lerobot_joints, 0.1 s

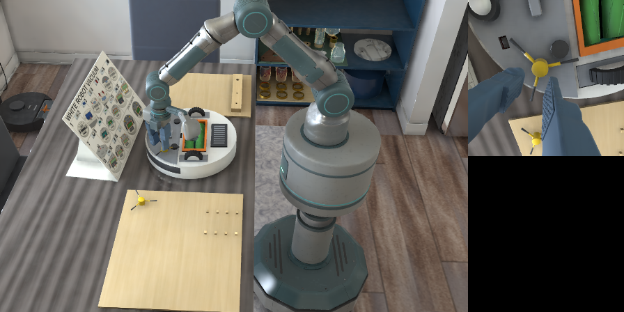R joints -7 39 97 0 46 -54, 582 72 871, -1 0 -100, -87 49 1, 28. Torso joints 129. Base. Camera 338 1475 2103, 0 -74 -67, -100 -2 2
{"j1.pos": -7.2, "j2.pos": 38.5, "j3.pos": 96.8, "j4.pos": 0.3, "j5.pos": 46.2, "j6.pos": -53.9, "grip.pos": 31, "t1.pos": 128.8, "forward.pos": 0.0, "left.pos": 0.0, "turn_left.pos": 0.0}

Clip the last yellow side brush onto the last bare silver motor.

{"j1.pos": -10.3, "j2.pos": 39.7, "j3.pos": 92.8, "j4.pos": 0.2, "j5.pos": 49.5, "j6.pos": -50.8, "grip.pos": 38, "t1.pos": 128.8, "forward.pos": 0.0, "left.pos": 0.0, "turn_left.pos": 0.0}
